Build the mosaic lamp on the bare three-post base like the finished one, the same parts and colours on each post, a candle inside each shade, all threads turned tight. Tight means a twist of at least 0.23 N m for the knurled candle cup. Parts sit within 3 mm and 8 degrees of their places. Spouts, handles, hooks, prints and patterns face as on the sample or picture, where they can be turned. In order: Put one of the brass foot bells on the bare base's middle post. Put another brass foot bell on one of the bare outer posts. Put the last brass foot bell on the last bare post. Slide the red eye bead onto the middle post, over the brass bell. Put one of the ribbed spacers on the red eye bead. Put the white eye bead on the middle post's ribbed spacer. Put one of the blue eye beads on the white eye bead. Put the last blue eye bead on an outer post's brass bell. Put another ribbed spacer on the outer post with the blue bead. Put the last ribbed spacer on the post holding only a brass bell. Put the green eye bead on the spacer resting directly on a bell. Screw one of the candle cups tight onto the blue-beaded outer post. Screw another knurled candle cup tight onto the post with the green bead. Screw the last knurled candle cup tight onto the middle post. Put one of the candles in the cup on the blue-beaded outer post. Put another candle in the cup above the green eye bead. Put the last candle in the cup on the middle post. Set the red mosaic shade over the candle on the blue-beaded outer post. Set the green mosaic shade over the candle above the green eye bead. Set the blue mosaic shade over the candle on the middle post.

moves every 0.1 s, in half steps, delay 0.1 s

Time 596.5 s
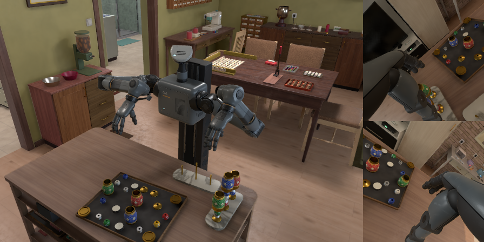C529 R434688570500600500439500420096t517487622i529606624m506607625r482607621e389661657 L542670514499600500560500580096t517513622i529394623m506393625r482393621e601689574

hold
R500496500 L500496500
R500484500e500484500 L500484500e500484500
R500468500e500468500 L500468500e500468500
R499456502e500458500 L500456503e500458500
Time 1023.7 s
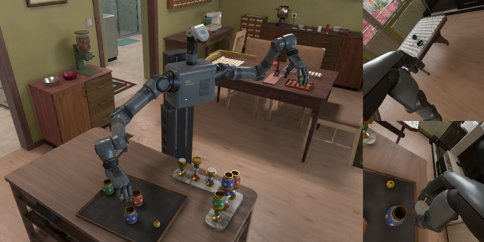C529 R448709473500600499563500422030t516522623i525569625m506569624r487542557e425676578 L666641632500600499452500588096t517513622i529394623m506393625r482393621e636661710

R578454543501480498500
R582462548501480498500
R585468551501482498500
R584476555501482498500
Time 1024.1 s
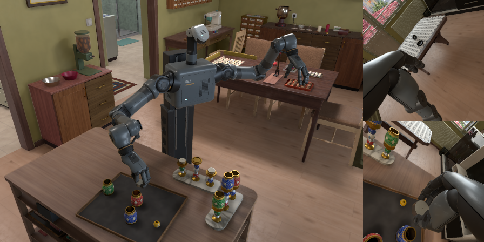C529 R463700481500600499573500431030t516522623i525569625m506569624r486542556e424676579 L666641632500600499452500588096t517513622i529394623m506393625r482393621e636661710

R584482558500480500500
R582488561500480500500
R580492563501480498500
R579496564501480498500e499504504
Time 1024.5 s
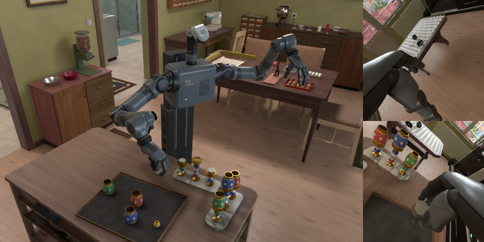C529 R484695496499600499583500444030t516522623i525569625m506569624r486542556e423679581 L666641632500600499452500588096t517513622i529394623m506393625r482393621e636661710

R577500567501480498500
R574502571501480498500
R573508572500480500500
R570512575500480500500
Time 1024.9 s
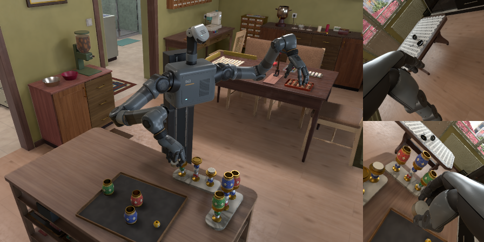C529 R499696509500600499589500455030t516522623i525569625m506569624r486542556e423680582 L666641632500600499452500588096t517513622i529394623m506393625r482393621e636661710

R568514575501480498500t503513498m500494499
R565518579501480498500
R561520578500482500500
R553524571500484500500
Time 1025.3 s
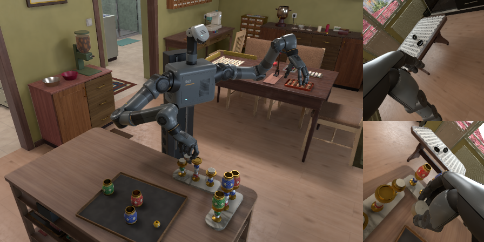C529 R514699526500600499595500469030t518522624i526569625m506568625r486542556e425682583 L666641632500600499452500588096t517513622i529394623m506393625r482393621e636661710

R545524562501486498500
R530522545501492498500
R517518527
R507510513t500513497
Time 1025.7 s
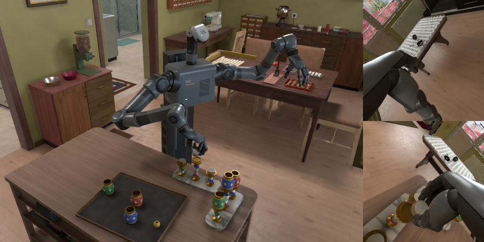C529 R524704540500600499598500479030t518522624i526569625m506568625r486542556e426686584 L666641632500600499452500588096t517513622i529394623m506393625r482393621e636661710

R502504504
hold
hold
hold
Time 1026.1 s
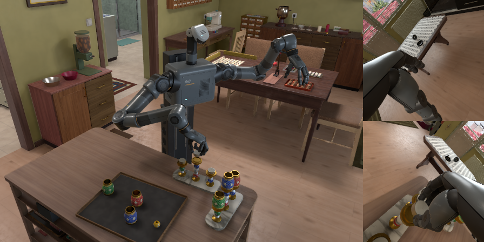C529 R525706541500600499598500479030t517522624i526569625m506568625r486542556e426686584 L666641632500600499452500588096t517513622i529394623m506393625r482393621e636661710

R500504500
R500508500502500501500
R500510500
R500512500
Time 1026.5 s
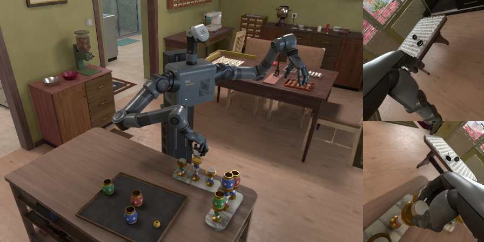C529 R525707541500600500598500479030t517522624i526569625m506568625r486542556e426686584 L666641632500600499452500588096t517513622i529394623m506393625r482393621e636661710

R500512500
R499510502
R499510502
R500512500
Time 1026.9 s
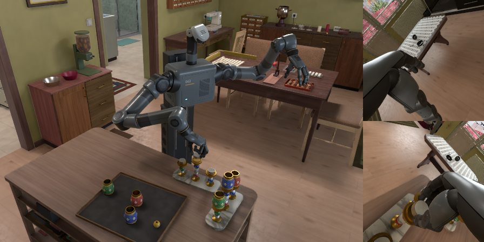C529 R525709541500600500598500479030t517522624i526569625m506568625r486542556e426687585 L666641632500600499452500588096t517513622i529394623m506393625r482393621e636661710

R500512500
R500512500
R500510500
R500510500
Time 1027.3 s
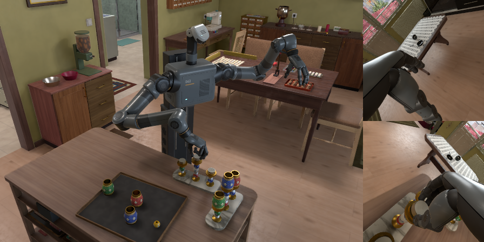C529 R525712541500600500598500479030t517522624i526569625m506568625r486542556e426688586 L666641632500600499452500588096t517513622i529394623m506393625r482393621e636661710

R500512500
R500510500
R500506500
R500500500
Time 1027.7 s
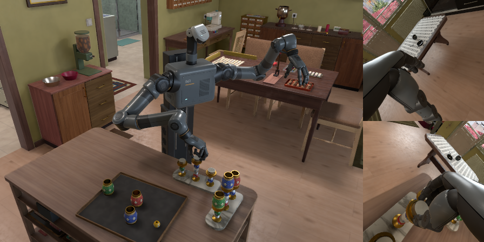C529 R525714541500600499598500479030t517522624i525569624m506568624r486542556e426688586 L666641632500600499452500588096t517513622i529394623m506393625r482393621e636661710

hold
hold
hold
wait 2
R498502499t500508499i500496500m500497499
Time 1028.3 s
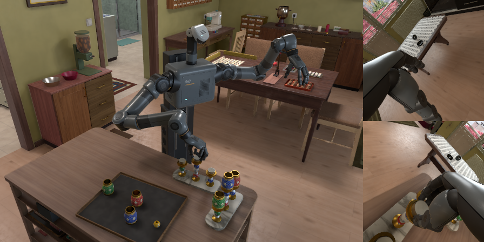C529 R525713541500600500598500479030t517522624i525569624m506568625r486542556e426688586 L666641632500600499452500588096t517513622i529394623m506393625r482393621e636661710

R498504499t500501500i500499500m500499500
Rt500499500i500501500m500501500
R500500500t500499500i500502500m500502500
R498488499t500499500i500502500m500503500
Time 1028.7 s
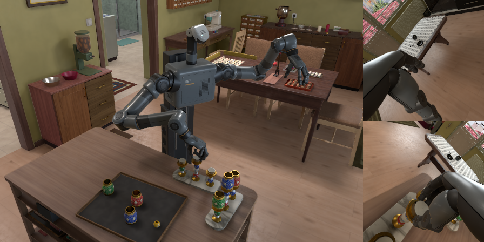C529 R525714541500600499598500479033t517520624i526570625m506569624r486542556e426688586 L666641632500600499452500588096t517513622i529394623m506393625r482393621e636661710

R495472496t500498500i500503500m500503501
R475470477500506500500t500494500i501507500m500508500r500499503
R453476457500512500500i501508500m500508500r500498506
R436490443500518500500r500498508
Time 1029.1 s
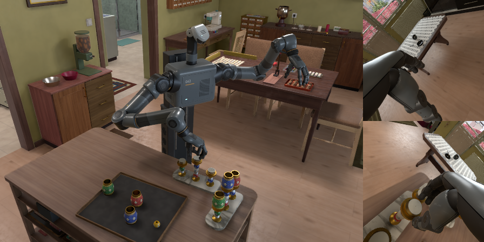C529 R521709537500600499597500476042t517517624i526575625m506575625r487542558e425686586 L666641632500600499452500588096t517513622i529394623m506393625r482393621e636661710

R425500437500522500500
R420508437500524500500m500501500r500500504
R418510439499524502500
R416514442499524502500r500500502
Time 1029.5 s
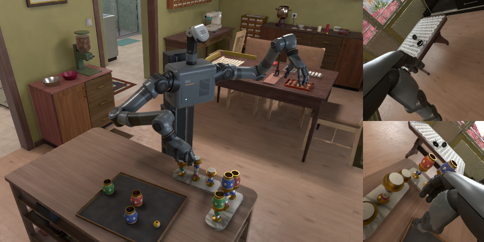C529 R505709524500600500592500460049t517514624i526579625m506579625r487540565e420684590 L665641632500600499452500588096t517513622i529394623m506393625r482393621e636661710

R413516445500524500500
R412518449500526500500
R411518451499526502500
R411520454499524502500
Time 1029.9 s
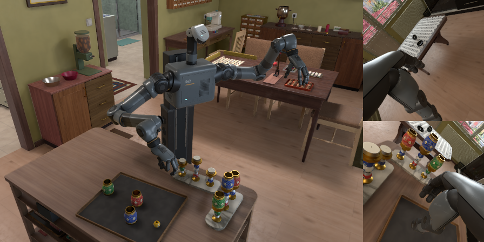C529 R486712512500600500582500443049t517514624i526579625m506579625r487540567e417684596 L666641632500600499452500588096t517513622i529394623m506393625r482393621e636661710

R410522458499524502500
R411524461500526503500
R412526465502524501500
R419528470500522500500
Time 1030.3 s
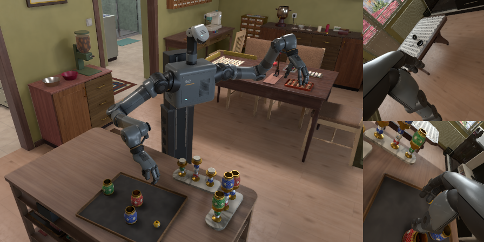C529 R464718502499600500569501428049t517514624i526579625m506579625r487540567e415684600 L666641632500600499452500588096t517513622i529394623m506393625r482393621e636661710

R431530477499518502500
R455526486499512502500
R478522492
R491512498
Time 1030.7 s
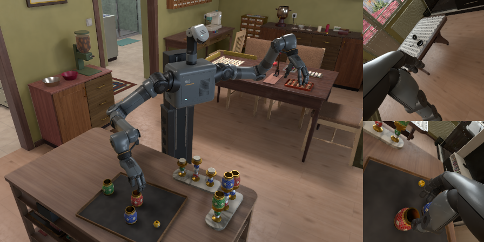C529 R453724498499600500562500421049t517514624i526579625m506579625r487540567e415685602 L665641632500600499452500588096t517513622i529394623m506393625r482393621e636661710

R497504500
R500500500
hold
R500500500
R500508500
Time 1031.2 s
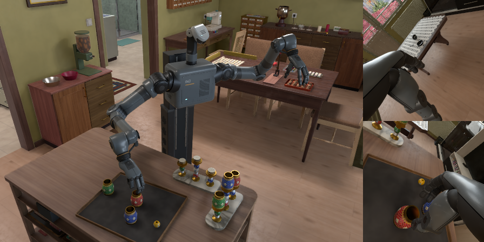C529 R452724498499600500562500421049t517514624i526579625m506579625r487540567e415686602 L665641632500600499452500588096t517513622i529394623m506393625r482393621e636661710

R500518503
R500532503
R500542500
R500536500
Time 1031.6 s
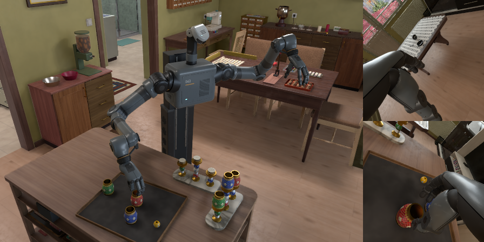C529 R452731498499600500562500421049t517514624i526579625m506579625r487540567e416688603 L666641632500600499452500588096t517513622i529394623m506393625r482393621e636661710

R500522500
R500512500
hold
hold
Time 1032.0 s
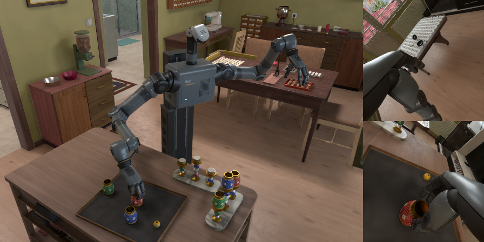C529 R452734498499600500562500421049t517514624i526579625m506579625r487540567e416689603 L666641632500600499452500588096t517513622i529394623m506393625r482393621e636661710

hold
Rt500505500i500495500m500495500
R500500500498502499500
Rt500505500i500495500m500495500
R500500500500500500500t500505500i499495500m500495500
Rt500505500i499494500m500495500
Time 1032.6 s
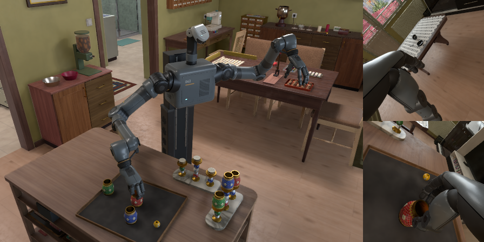C529 R452734498500600499561499421040t517518624i526575625m506574625r487540567e416689603 L666641632500600499452500588096t517513622i529394623m506393625r482393621e636661710

Rt500505500i499494500m500495500
Rt500501500i500499500m500499500
Rt501506499i500497499m500498499r500500499
Rt501512497i500495498m500496498r500500497
R500498500t501515497i499493499m500494498
R503484500i499493499r500500497
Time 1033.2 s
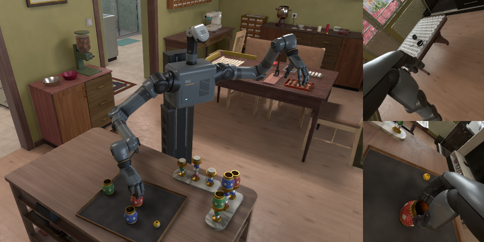C529 R452734498500600499561500421033t517521624i526571625m506570625r487540566e416689603 L666641632500600499452500588096t517513622i529394623m506393625r482393621e636661710

R510470500i499492498m500493498r500500497
R536462506r500500497
R565460509500498500500r500500497
R584460511
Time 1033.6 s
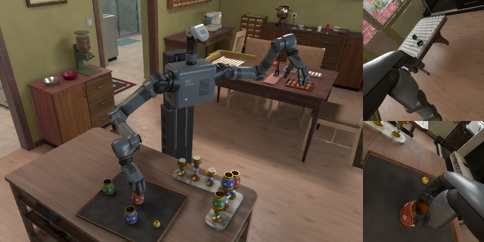C529 R456729499499600499561500421032t516522624i526570625m506570624r487540562e416688602 L665641632500600499452500588096t517513622i529394623m506393625r482393621e636661710

R593460516500498500500t502514497m500494498r500501497
R596462519
R594462520500498500500
R596462524r500501498
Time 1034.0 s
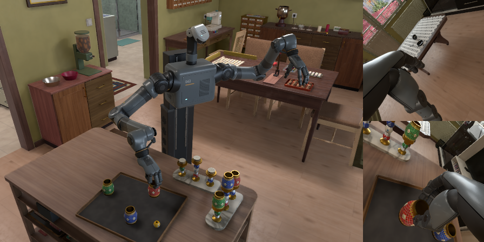C529 R475720502499600499562500422032t517522624i526570624m506570624r487541558e418688598 L666641632500600499452500588096t517513622i529394623m506393625r482393621e636661710

R595466526501498498500
R594468530501496498500
R594468533
R593468534
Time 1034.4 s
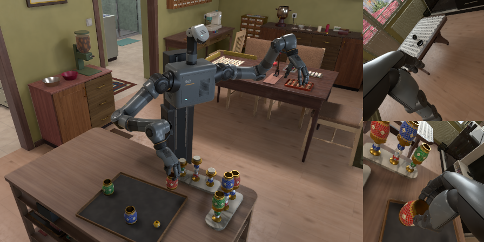C529 R499712509499600500564500423032t517522624i526570624m506570624r487542556e425689589 L666641632500600499452500588096t517513622i529394623m506393625r482393621e636661710

R592468536500498500500
R592470542500496500500
R591472543
R590472548500498497500
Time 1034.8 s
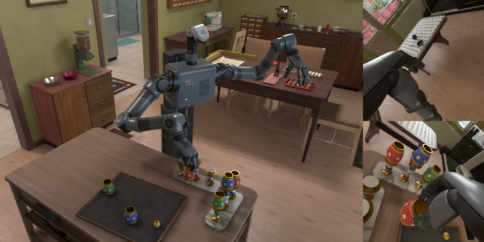C529 R517706516499600499565500424032t517522624i526570624m506570624r487542556e431689582 L666641632500600499452500588096t517513622i529394623m506393625r482393621e636661710

R587476548
R579482546500498500500
R567488541500496500500
R547500531
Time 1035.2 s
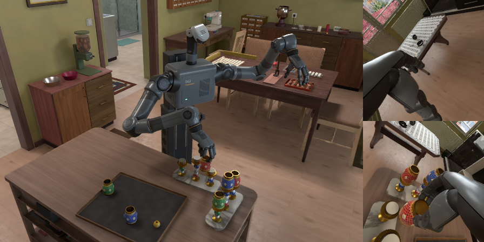C529 R536701526499600499566500425032t517522624i526570624m506570624r487542556e443691574 L666641632500600499452500588096t517513622i529394623m506393625r482393621e636661710

R529508518
R512506507
R502502501
hold
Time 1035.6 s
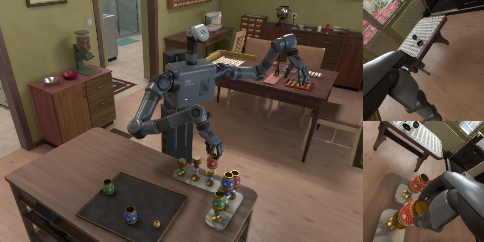C529 R543702530500600499567500425032t517522624i526570624m506570624r487542556e448692572 L666641632500600499452500588096t517513622i529394623m506393625r482393621e636661710

hold
hold
R500504500
R500508500
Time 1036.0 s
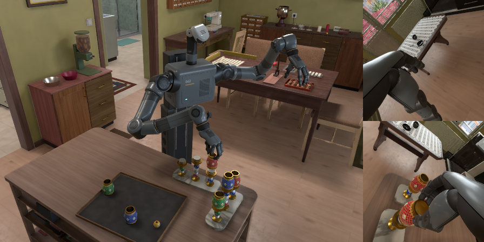C529 R543702530500600499567499425032t517522624i526570624m506570624r487542556e448692572 L666641632500600499452500588096t517513622i529394623m506393625r482393621e636661710

R500512500
R500512500
R500510500
R500510500
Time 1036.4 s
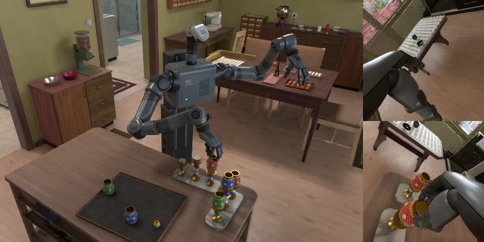C529 R543705530500600499567499425032t517522624i526570624m506570624r487542556e447693573 L666641632500600499452500588096t517513622i529394623m506393625r482393621e636661710

R499512502
R499512502
R500510500
R500510500
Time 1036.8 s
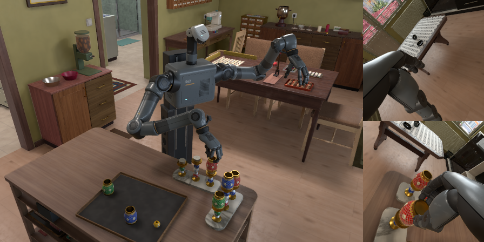C529 R543707530500600499567500426032t517522624i526570624m506570624r487542556e447694574 L666641632500600499452500588096t517513622i529394623m506393625r482393621e636661710

R500510500
R500510500
R500510500
R500512500
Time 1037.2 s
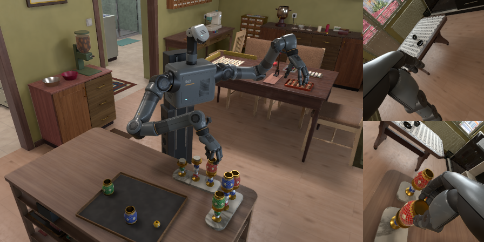C529 R543710530500600499567499426032t517522624i526570624m506570624r487542556e446694575 L666641632500600499452500588096t517513622i529394623m506393625r482393621e636661710

R500512500
R499510502
R500508500
R500504500500498500500
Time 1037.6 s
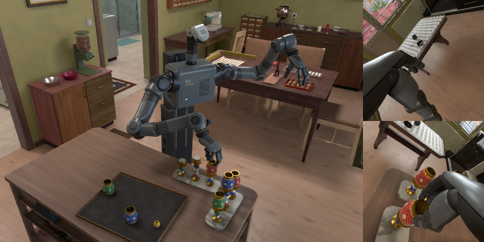C529 R543712530500600499567499426032t517522624i526570624m506570624r487542556e446695576 L666641632500600499452500588096t517513622i529394623m506393625r482393621e636661710

R500500500500500500500
hold
R500500500
hold
hold
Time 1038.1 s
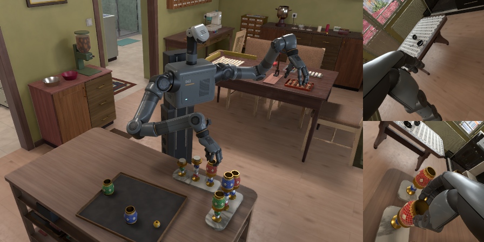C529 R543712530500600499567499425032t517522624i526570624m506570624r487542556e446695576 L666641632500600499452500588096t517513622i529394623m506393625r482393621e636661710

hold
R500498500t500513497i500494499r500501500
R500498500502498501500t500506499i500497499m500498499
Rt500499500i500501500m500501500r500499500
R500496500r500499500
R498482499t501498500i500502500m500501500
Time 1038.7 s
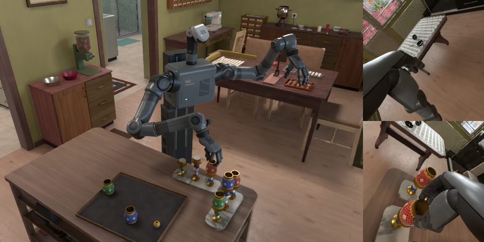C529 R543712530499600500567500426035t516520624i526571624m506571624r487542556e446695575 L666641632500600499452500588096t517513622i529394623m506393625r482393621e636661710

R493470497t500498500i500502500m500502500
R466472485t500496500i500504500m500504500
R437482472500502500500t500495500i501506500m500507500r500499504
R418494464r500499505
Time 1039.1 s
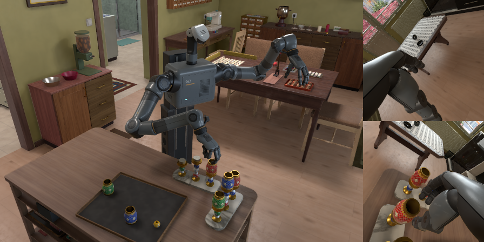C529 R538707528499600500567500426041t517517624i526575624m506574624r487542557e444693575 L666642632499600499452500588096t517513622i529394623m506393625r482393621e636661710

R407500463r500499505
R401504463500502500500r500499506
R403506467r500500505
R403508470499502502500r500500504
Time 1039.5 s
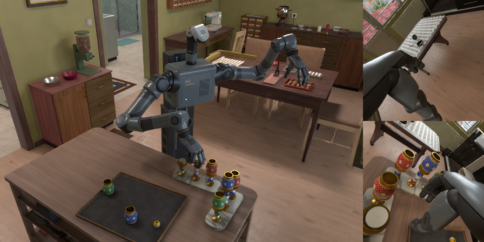C529 R518707520500600500566500425048t517514624i526579624m506579624r487540564e431690582 L665641632500600499452500588096t517513622i529394623m506393625r482393621e636661710

R401510473499502502500
R401512476
R400512478500502500500
R399512482
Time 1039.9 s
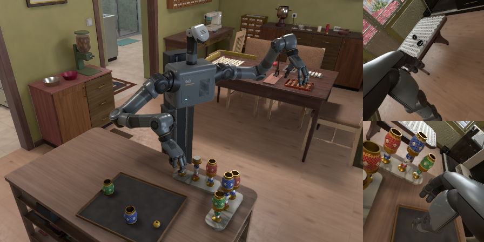C529 R494709514500600499566500425048t517514624i526579624m506579624r487540566e418686595 L665641632500600499452500588096t517513622i529394623m506393625r482393621e636661710

R399512485500502503500
R399514488500502503500
R399514490
R400514496500502500500
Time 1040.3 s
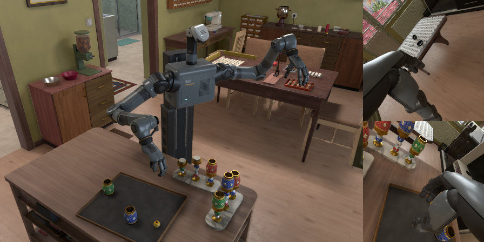C529 R474712511499600499565500424048t517514624i526579624m506579624r487540566e414685603 L666641632499600499452500588096t517513622i529394623m506393625r482393621e636661710

R400514499500504500500
R399516500
R399516503
R400518506502502501500
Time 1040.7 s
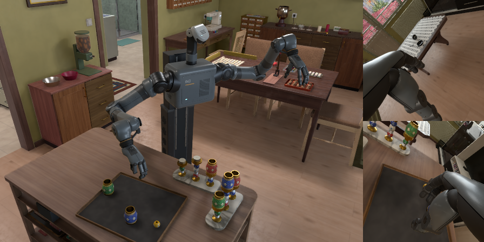C529 R449715511499600499564500423048t517514624i526579624m506579624r487540566e411685614 L666641632500600499452500588096t517513622i529394623m506393625r482393621e636661710

R400518509
R400518512
R402520516500502500500
R413520515
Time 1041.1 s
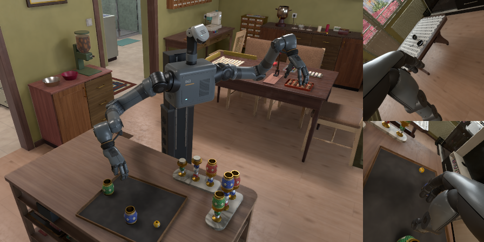C529 R430719513499600500563500422048t517514624i526579624m506579624r487540566e410685618 L666641632500600499452500588096t517513622i529394623m506393625r482393621e636661710

R426520515
R446516513
R467514509
R485508503
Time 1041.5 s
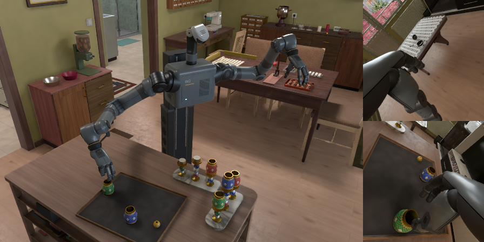C529 R415723517500600500563500422048t517514624i526579624m506579624r487540566e409685621 L665641632500600499452500588096t517513622i529394623m506393625r482393621e636661710

hold
hold
R502500501
R502502501
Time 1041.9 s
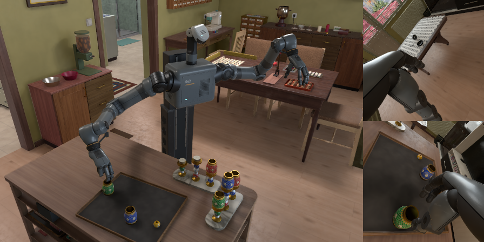C529 R414723517499600500563500422048t517514624i526579624m506579624r487540566e409685621 L666641632500600499452500588096t517513622i529394623m506393625r482393621e636661710

R500510503500502500500
R500520503
R500534503499502502500
R502542501
